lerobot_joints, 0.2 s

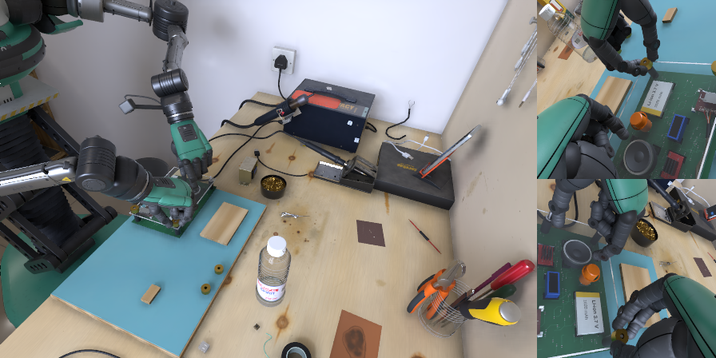R joints 58 22 -44 76 63 -70 -30, 600 -58 62, 1 0 -100, 48 87 0, 8, tips 16 35 124, 24 58 125, 6 58 125, -10 40 59, -21 40 53. L joints 82 42 -88 100 58 -52 33, 548 65 62, -3 1 -100, -84 54 3, 32, tips 15 -14 125, 15 -79 125, 6 -43 74, -10 -40 66, -22 -39 60. Torso joints 218. Base. Camera 926 -399 558, -27 72 -64, 91 41 7
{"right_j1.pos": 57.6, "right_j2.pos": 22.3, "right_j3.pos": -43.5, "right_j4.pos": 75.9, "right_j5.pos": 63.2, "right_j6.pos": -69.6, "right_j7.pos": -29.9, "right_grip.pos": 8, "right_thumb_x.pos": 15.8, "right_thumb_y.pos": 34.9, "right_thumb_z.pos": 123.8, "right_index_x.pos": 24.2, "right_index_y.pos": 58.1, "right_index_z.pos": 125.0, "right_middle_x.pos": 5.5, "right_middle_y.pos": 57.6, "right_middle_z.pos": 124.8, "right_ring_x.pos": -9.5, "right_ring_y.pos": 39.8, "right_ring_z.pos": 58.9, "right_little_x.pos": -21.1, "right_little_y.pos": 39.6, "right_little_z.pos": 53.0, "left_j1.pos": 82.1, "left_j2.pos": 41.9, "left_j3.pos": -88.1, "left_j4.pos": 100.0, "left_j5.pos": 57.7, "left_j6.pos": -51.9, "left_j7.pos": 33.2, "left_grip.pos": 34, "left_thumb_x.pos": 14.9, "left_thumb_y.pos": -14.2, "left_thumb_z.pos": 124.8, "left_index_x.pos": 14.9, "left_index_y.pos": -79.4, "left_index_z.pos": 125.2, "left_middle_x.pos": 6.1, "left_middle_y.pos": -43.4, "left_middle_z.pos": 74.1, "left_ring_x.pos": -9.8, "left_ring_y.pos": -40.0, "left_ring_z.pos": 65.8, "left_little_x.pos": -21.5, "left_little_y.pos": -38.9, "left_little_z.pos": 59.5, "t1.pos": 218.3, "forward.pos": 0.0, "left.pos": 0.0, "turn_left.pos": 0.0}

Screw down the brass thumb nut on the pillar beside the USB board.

{"right_j1.pos": 56.3, "right_j2.pos": 22.9, "right_j3.pos": -43.7, "right_j4.pos": 79.1, "right_j5.pos": 58.0, "right_j6.pos": -68.0, "right_j7.pos": -20.6, "right_grip.pos": 0, "right_thumb_x.pos": 17.3, "right_thumb_y.pos": 55.3, "right_thumb_z.pos": 116.2, "right_index_x.pos": 21.8, "right_index_y.pos": 47.8, "right_index_z.pos": 121.3, "right_middle_x.pos": 5.4, "right_middle_y.pos": 48.2, "right_middle_z.pos": 120.5, "right_ring_x.pos": -9.6, "right_ring_y.pos": 40.9, "right_ring_z.pos": 57.1, "right_little_x.pos": -20.8, "right_little_y.pos": 39.5, "right_little_z.pos": 52.8, "left_j1.pos": 81.8, "left_j2.pos": 41.2, "left_j3.pos": -88.6, "left_j4.pos": 98.8, "left_j5.pos": 58.4, "left_j6.pos": -52.3, "left_j7.pos": 32.5, "left_grip.pos": 35, "left_thumb_x.pos": 14.9, "left_thumb_y.pos": -14.0, "left_thumb_z.pos": 124.8, "left_index_x.pos": 15.3, "left_index_y.pos": -82.0, "left_index_z.pos": 126.1, "left_middle_x.pos": 6.1, "left_middle_y.pos": -43.4, "left_middle_z.pos": 74.2, "left_ring_x.pos": -9.9, "left_ring_y.pos": -40.0, "left_ring_z.pos": 65.9, "left_little_x.pos": -21.3, "left_little_y.pos": -39.0, "left_little_z.pos": 59.5, "t1.pos": 217.8, "forward.pos": 0.0, "left.pos": 0.0, "turn_left.pos": 0.0}
